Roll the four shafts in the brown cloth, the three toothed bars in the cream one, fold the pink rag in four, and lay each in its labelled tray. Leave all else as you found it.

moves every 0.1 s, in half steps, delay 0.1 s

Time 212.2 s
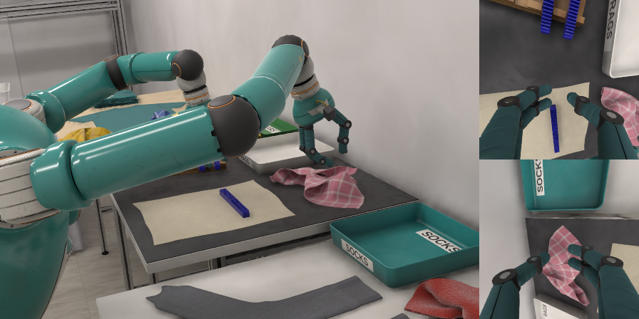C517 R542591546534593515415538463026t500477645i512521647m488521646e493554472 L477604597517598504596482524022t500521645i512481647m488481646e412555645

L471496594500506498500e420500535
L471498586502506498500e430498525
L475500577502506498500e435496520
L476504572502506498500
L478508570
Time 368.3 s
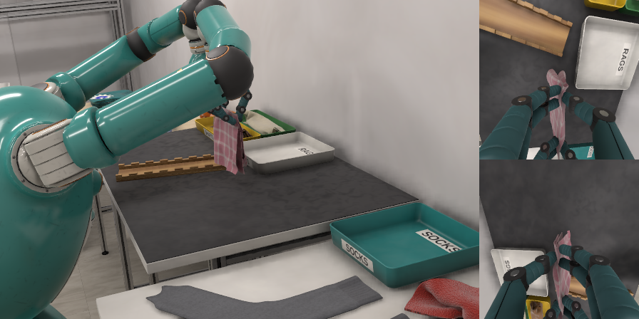C517 R490577586512599504408513462001t500489646i512508647m488505647e492540514 L480578612513599505592486537000t500512646i512496647m488495647e428540666

B501535500
B500533500
B500530500
B500527501
B501524500
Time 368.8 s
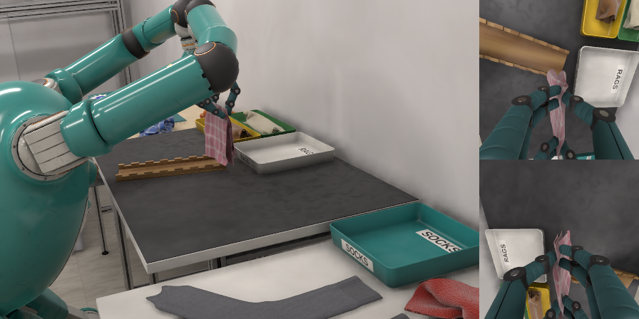C517 R484577604512599504408513462001t500489646i512508647m488505647e485540531 L473578630513599505592486538000t500512646i512496647m488495647e421540683

B501519500
B500514500
B500509500
hold
hold
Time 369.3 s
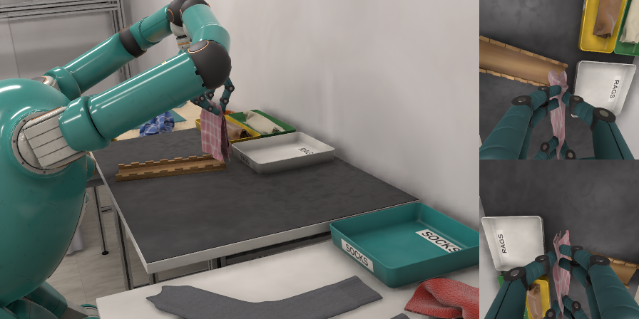C517 R480577613512599504408513462001t500489646i512508647m488505647e482540540 L470578638513599505592486538000t500512646i512496647m488495647e418540692

hold
hold
hold
hold
hold
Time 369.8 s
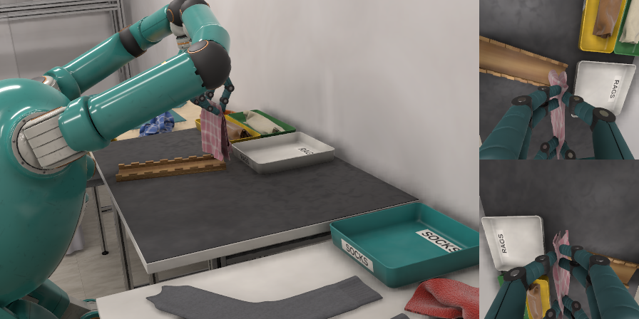C517 R480577613512599504408513462001t500489646i512508647m488505647e482540540 L470578638513599505592486538000t500512646i512496647m488495647e418540692

hold
hold
hold
hold
hold
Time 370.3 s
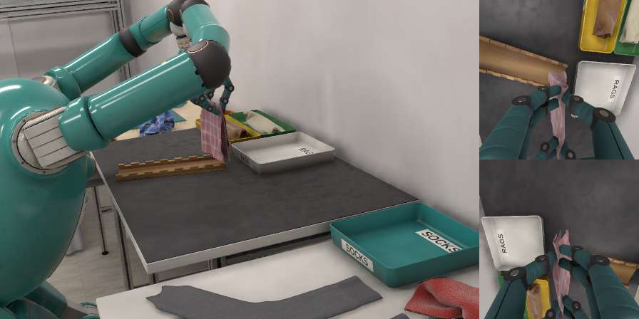C517 R480577613512599504408513462001t500489646i512508647m488505647e482540540 L470578638513599505592486538000t500512646i512496647m488495647e418540692

hold
hold
R502500500 L502500502
R509498504502500498500 L511498504502500498500
R520496508501500496500 L520496506501500496500
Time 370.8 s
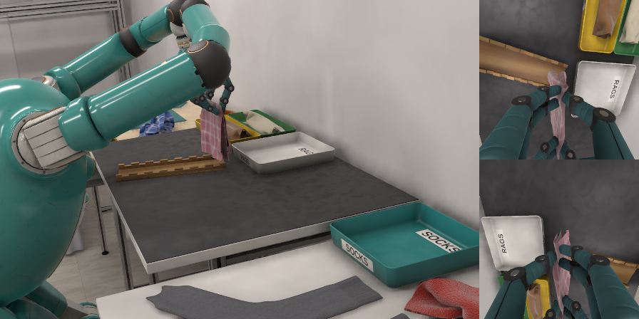C517 R480577613512599504408513462001t500489646i512508647m488505647e482540540 L470578638513599505592486538000t500512646i512496647m488495647e418540692

R531494510503500493500 L531494510503500493500
R537492513503502493500 L537492513503500493500
R540492514505502493500 L540492514503502493500
R540494514504500491500 L540492514503502493500
R540496514504500491500 L542494514504500491500
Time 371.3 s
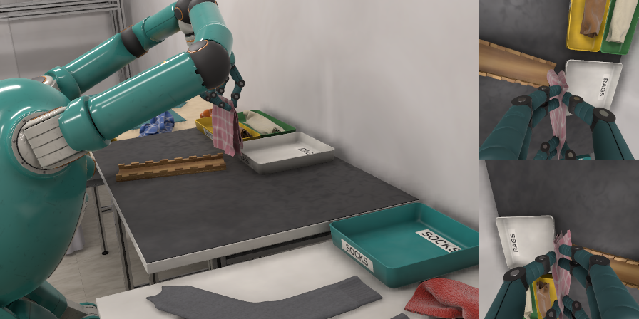C517 R489575616517598507409519464001t500489646i512508647m488505647e482540542 L478576641518598507591481537000t500512646i512496647m488495647e420540690

R540496514502500491500 L542496514504500491500
R542498514502500491500 L540498514502500491500
R540498514505502493500 L540498514502500491500
R540500514505502493500 L542500514502500491500e506496491
R540500514502500491500 L542500514505502493500
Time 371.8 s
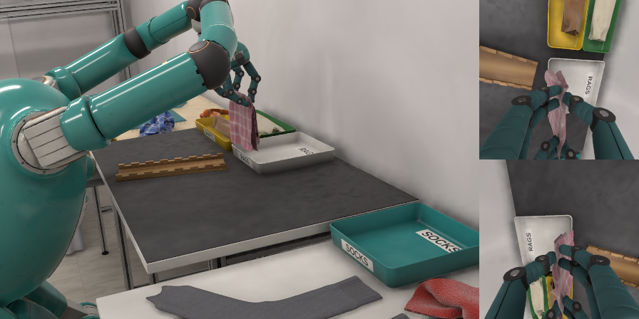C517 R500574620524596510410526465001t500489646i512508647m488505647e482541544 L489575645525596510589473536000t500512646i512496647m488495647e422541688

R540502514502500491500 L540500514504500491500
R540502516504500491500e498498509 L540502514502500491500
R542502514504500491500 L542502514502500491500
R540500514503500493500 L542500514503500493500
R540502514503500493500 L540500514503500493500
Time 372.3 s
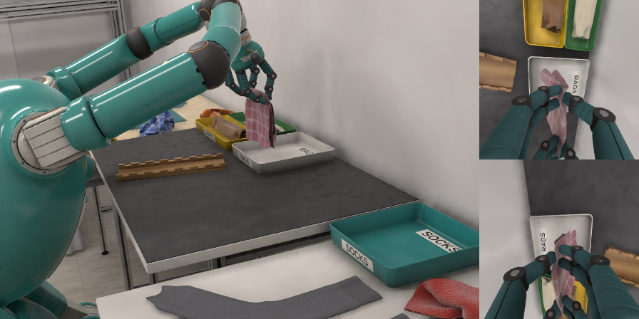C517 R511574624532594512412534466000t500489646i512508647m488505647e481541547 L501575649531594512588466535000t500512646i512496647m488495647e424541685

R540502516504500491500 L540502514502500491500
R540502514502500491500 L542502514502500491500
R540502516503500493500 L542502516503500493500
R542506516503500495500 L542504516503500493500
R542508516503500495500 L542508516503500493500
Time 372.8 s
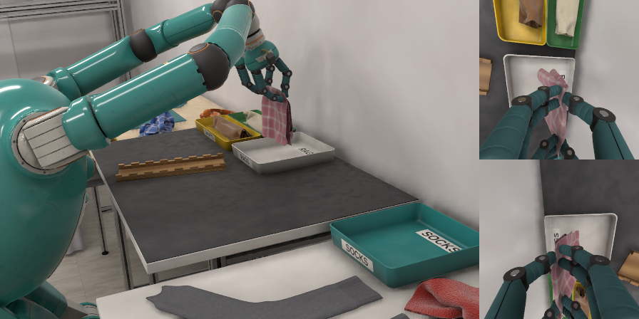C517 R522575628537592515415540467000t500489646i512508647m488505647e481543551 L512576654537592515585460534000t500512646i512496647m488495647e428543681

R540510516503500493500 L542510516503500493500
R538510516503500493500 L540512516
R535514513501500496500 L536514515501500496500
R533516511501500496500 L533516511501500496500
R527526511 L529524510
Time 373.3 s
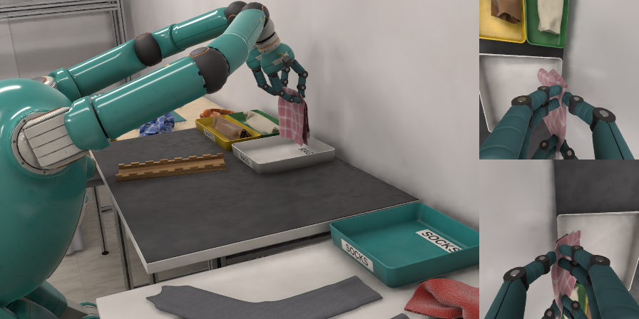C517 R533577632541590516416544467000t500489646i512508647m488505647e480545557 L523578658541590516583456533000t500512646i512496647m488495647e432546676

R523532512 L524532507502500498500e508510490
R518530508 L518530506
R511518504 L511520504
R504510501 L504510501
hold
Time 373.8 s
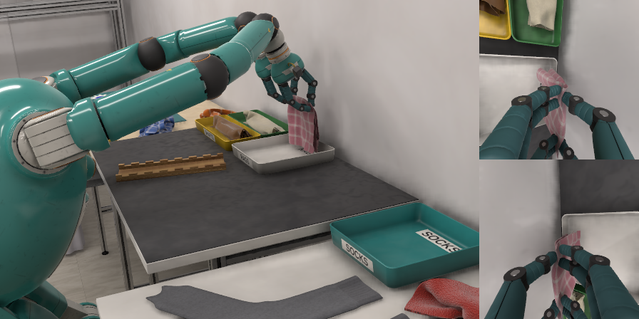C517 R538584634542589517417545468000t500489646i512508647m488505647e479549561 L528585660542589517583454533000t500512646i512496647m488495647e434548673

hold
hold
hold
hold
hold
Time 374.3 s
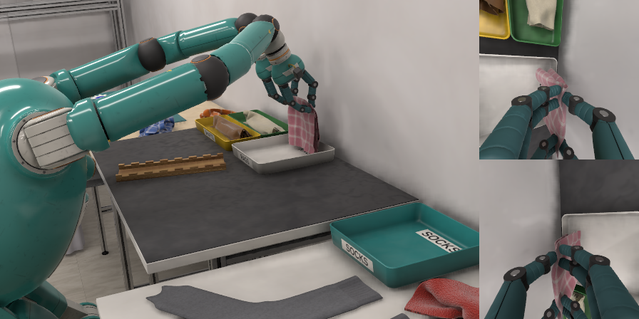C517 R538585634542589517417545468000t500489646i512508647m488505647e479550561 L528586660542589517583454533000t500512646i512496647m488495647e434549673

R498506500 L500506500
R498512500 L500512500
R498518498 L500518500498500500500
R496518499 L498518498
R493516497500498500500 L493516497
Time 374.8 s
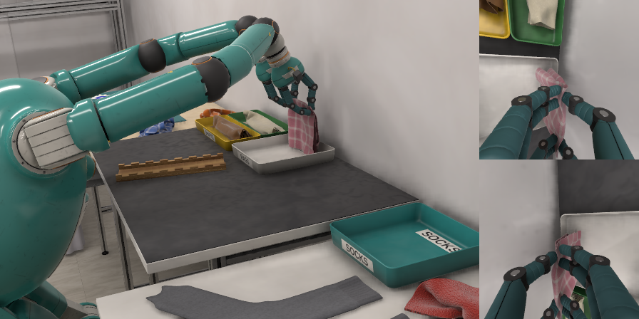C517 R538587634542589517417545468000t500489646i512508647m488505647e480551560 L528588660542589517583454533000t500512646i512496647m488495647e434550674

R491514496e505498487 L489514496500500502500
R486512493 L485512495
R482510492498500502500 L482510494
R482510492 L480508494498500502500
R482510494 L480510492
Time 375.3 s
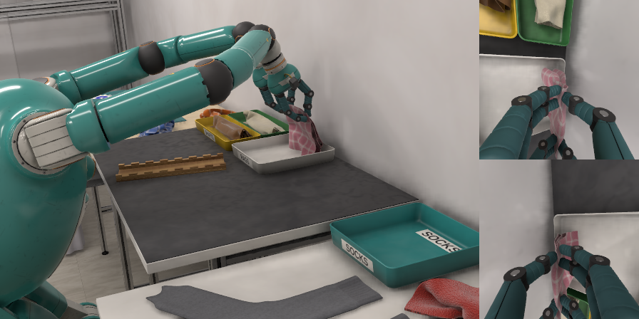C517 R535591633542589517417545467000t500489646i512508647m488505647e482551556 L525591659542589517583455533000t500512646i512496647m488495647e433551677

R482512494498500502500 L482512494
R484512493 L485512495498500502500
R485512495498500502500 L487514495
R487512495 L487514495498500502500
R487514495501500504500 L487514495498500502500
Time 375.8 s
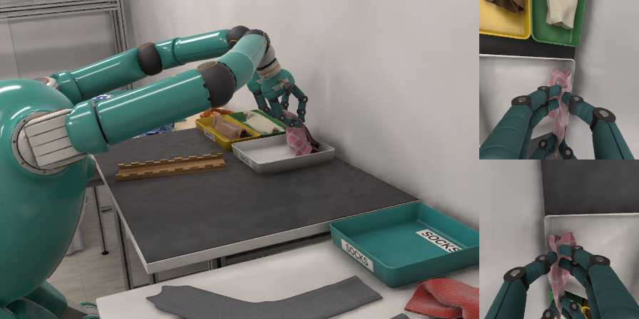C517 R530594631540590516416543466000t500489646i512508647m488505647e483552553 L521594657540590515584457534000t500512646i512496647m488495647e431553681

R487516495499500504500 L487514495499500504500
R489516494 L487516495
R489516496498500502500 L489518494
R489518496 L489518496498500502500
R489518496499500504500 L489516496499500504500
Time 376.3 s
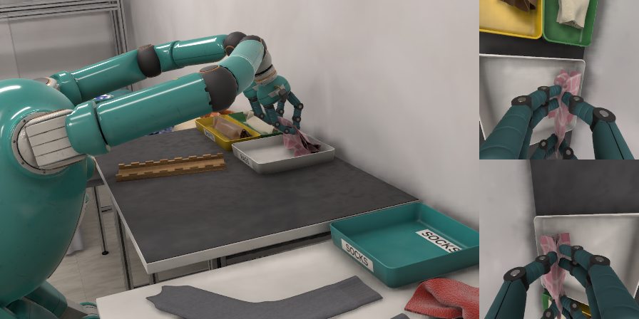C517 R527598630538591515415541466000t500489646i512508647m488505647e484554551 L517599656538591515585459534000t500512646i512496647m488495647e430554683

R491514496 L491512498
R495508497 L496510499
R498504498 L498506500
hold
hold
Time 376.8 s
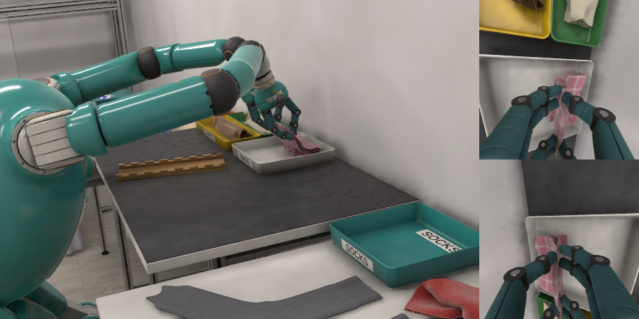C517 R525601629536592514414539466000t500489646i512508647m488505647e484555550 L515602655536592514586461534000t500512646i512496647m488495647e430556684

R500492502502500498500 L502492500
R503486504 L502484502502500498500
R507478503501500496500 L504478501503500495500
R507474503501500496500 L507474503503500493500e498482498
R509472504503500493500 L509472502503500493500
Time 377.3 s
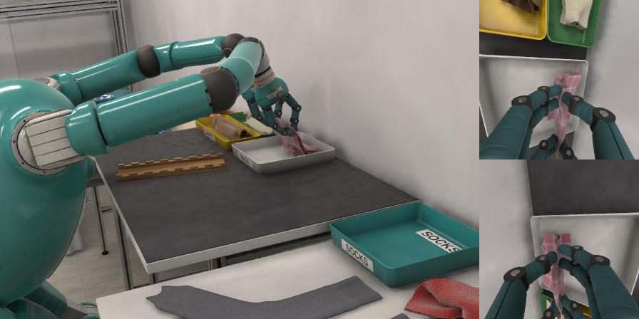C517 R526598629539591515415541466000t500489646i512508647m488505647e484554550 L516598655538591515585459534000t500512646i512496647m488495647e430555684

R509474504503500493500 L511474504501500494500
R511476504503500495500 L511478504501500494500
R513472505503500495500 L513474503503500493500
R513474505503500493500 L513472505503500493500
R514474507503500493500 L515474505503500495500
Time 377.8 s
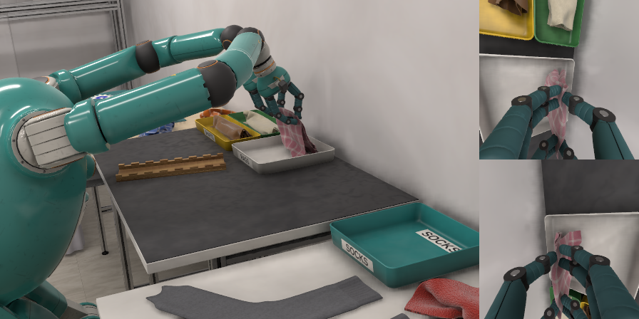C517 R529590631543589517418546467000t500489646i512508647m488505647e483551550 L519591656543588517582453533000t500512646i512496647m488495647e429551683

R516476507503500493500 L516476507503500495500
R518478506501500494500 L518480506503500493500
R520484506501500494500 L520484506503500493500
R522488508503500493500 L520488508503500493500
R524494509503500493500 L522492508503502493500
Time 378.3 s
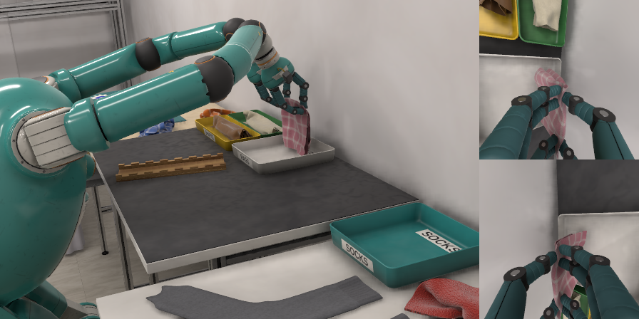C517 R534585633548586519421552468000t500489646i512507647m488505647e482549553 L524586658548586519580449532000t500512646i512496647m488495647e430549680

R524496509503500493500 L524494509503500493500
R518498508503500495500 L520498508501500494500
R513498505501500496500 L513500505501500496500
L507500503
R502500502
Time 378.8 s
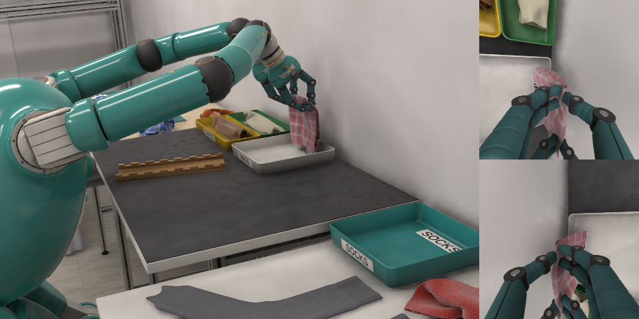C517 R539584635552583521423556469000t500489646i512507647m488505647e482550555 L529585660552583520577444531000t500512646i512496647m488495647e431550679

hold
hold
hold
hold
hold
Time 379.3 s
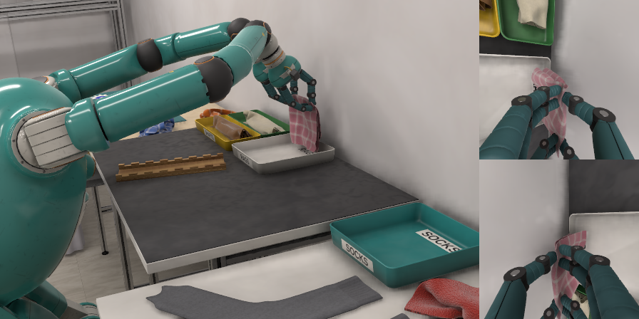C517 R539584635552583521423556469000t500489646i512507647m488505647e481550555 L529585660552583521577444530000t500512646i512496647m488495647e431550678

hold
R489494496499500504500 L491494496499500504500
R478486490498502509500 L478486492497500507500
R467480487498502511500 L467480487496500509500
R462480484497500513500 L460482486495500513500
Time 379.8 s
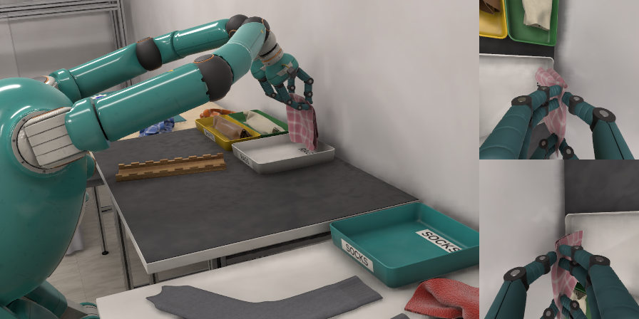C517 R536582633549585519421553469000t500489646i512507647m488505647e481549555 L526583659549585519579447531000t500512646i512496647m488495647e431549679

R459482482495500513500 L458484484495500513500
R457488482495500513500 L456488483497500513500
R456492483494500511500 L454492483497500513500
R455494481494500511500 L454494483496500511500
R453496481496500511500 L454496483496500511500
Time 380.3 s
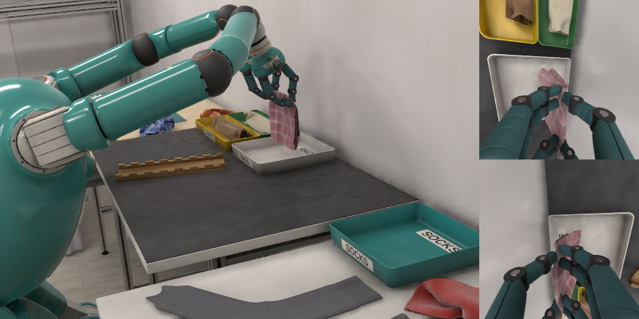C517 R524578629539591516416542467000t500489646i512507647m488505647e482546551 L514580654539591516584458533000t500512646i512496647m488495647e429546681

R453496481496500511500 L454498483494500511500
R453498481497500513500 L453498481494500511500
R454498483495500513500 L454498483496500511500
R454500483494500511500 L454498483496500511500
R453498481496500509500 L454500483496500511500
